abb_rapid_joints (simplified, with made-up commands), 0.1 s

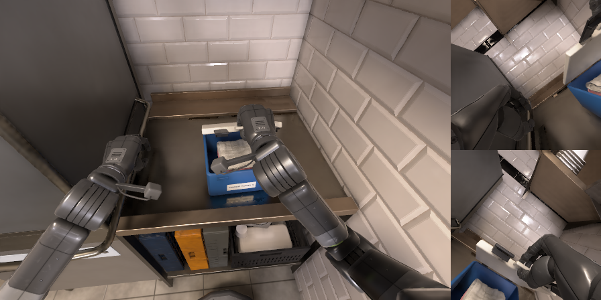R joints 28 18 -36 133 -18 -78 38, 485 -94 1141, 71 4 -70, 70 4 71, 4, tips 16 32 124, 22 50 125, 4 51 125, -13 51 121, -28 49 110. L joints 15 35 -25 137 -3 -68 42, 463 180 1077, 61 -5 -79, -79 6 -61, 18, tips 15 -30 124, 21 -64 125, 4 -63 125, -13 -64 122, -27 -66 109. Torso joints 383. Base. Head -6 46. Camera 72 -6 1476, 69 -7 -72, -10 -100 0
T_ROB_R: MoveAbsJ [27.6,17.7,-36.0,133.1,-17.8,-77.5,38.2], v10, fine, tool0;
T_ROB_R: g_MoveTo 3.7;
T_ROB_R: Set_thumb [15.8,31.9,124.5];
T_ROB_R: Set_index [22.4,50.1,125.3];
T_ROB_R: Set_middle [4.0,51.1,124.6];
T_ROB_R: Set_ring [-12.6,51.1,121.2];
T_ROB_R: Set_little [-28.1,49.3,109.6];
T_ROB_L: MoveAbsJ [14.7,35.3,-24.9,136.8,-2.8,-67.8,41.5], v10, fine, tool0;
T_ROB_L: g_MoveTo 18.3;
T_ROB_L: Set_thumb [15.1,-30.0,124.0];
T_ROB_L: Set_index [21.4,-63.6,125.4];
T_ROB_L: Set_middle [4.0,-63.0,125.4];
T_ROB_L: Set_ring [-12.6,-63.7,121.8];
T_ROB_L: Set_little [-27.2,-66.0,109.5];
Set_torso [382.9];
Set_base [0.0,0.0,0.0];
Set_head [-5.6,45.7];

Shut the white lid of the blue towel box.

T_ROB_R: MoveAbsJ [20.8,19.7,-37.8,134.8,-25.4,-71.0,41.8], v300, fine, tool0;
T_ROB_R: g_MoveTo 0.0;
T_ROB_R: Set_thumb [15.4,47.4,119.6];
T_ROB_R: Set_index [20.5,40.8,121.4];
T_ROB_R: Set_middle [4.0,50.0,124.6];
T_ROB_R: Set_ring [-12.5,50.9,121.2];
T_ROB_R: Set_little [-27.9,50.0,109.6];
T_ROB_L: MoveAbsJ [14.8,35.3,-24.9,136.8,-2.8,-67.8,41.5], v10, fine, tool0;
T_ROB_L: g_MoveTo 18.5;
T_ROB_L: Set_thumb [15.0,-29.3,124.3];
T_ROB_L: Set_index [21.4,-63.3,126.0];
T_ROB_L: Set_middle [4.0,-63.2,125.4];
T_ROB_L: Set_ring [-12.8,-63.7,121.7];
T_ROB_L: Set_little [-27.1,-66.2,109.5];
Set_base [0.0,0.1,0.0];
Set_head [-5.6,45.8];
